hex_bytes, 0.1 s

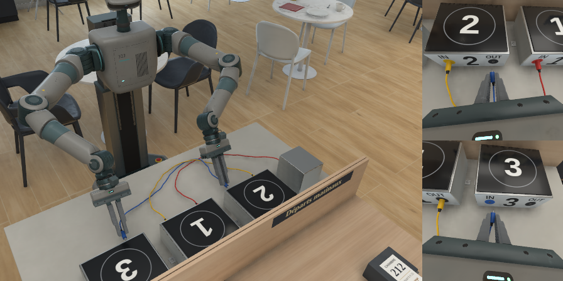R -278 1069 829, 29 82 -50, -87 0 -49, 13. L 89 1071 1094, 29 82 -50, -75 -13 -65, 13. Base. Camera 1128, 2 62 79, 100 -3 0

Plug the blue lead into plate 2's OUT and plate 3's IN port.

82A80083380F7F87EDFFF82F80C8357EA7F8811FF9800800800
